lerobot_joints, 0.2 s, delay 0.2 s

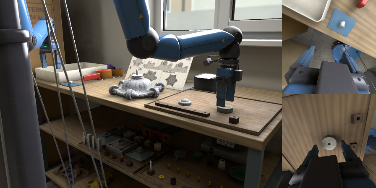R joints 44 9 89 0 -98 60, 380 -502 50, 0 0 -100, -97 24 0, 77. L joints 29 10 101 0 -111 -29, 438 414 121, 0 0 -100, 0 -100 0, 94. Torso joints 734. Base. Camera -498 -594 296, 87 43 -25, 44 -90 -1
{"right_j1.pos": 43.7, "right_j2.pos": 9.3, "right_j3.pos": 88.8, "right_j4.pos": -0.1, "right_j5.pos": -98.1, "right_j6.pos": 60.0, "right_grip.pos": 82, "left_j1.pos": 29.0, "left_j2.pos": 9.9, "left_j3.pos": 100.7, "left_j4.pos": 0.0, "left_j5.pos": -110.5, "left_j6.pos": -28.9, "left_grip.pos": 100, "t1.pos": 733.8, "forward.pos": 0.0, "left.pos": 0.0, "turn_left.pos": 0.0}

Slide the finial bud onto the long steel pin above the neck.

{"right_j1.pos": 43.6, "right_j2.pos": 9.4, "right_j3.pos": 83.8, "right_j4.pos": -0.1, "right_j5.pos": -93.2, "right_j6.pos": 60.0, "right_grip.pos": 77, "left_j1.pos": 29.0, "left_j2.pos": 9.9, "left_j3.pos": 100.7, "left_j4.pos": 0.0, "left_j5.pos": -110.5, "left_j6.pos": -28.9, "left_grip.pos": 100, "t1.pos": 733.8, "forward.pos": 0.1, "left.pos": 0.2, "turn_left.pos": 0.0}
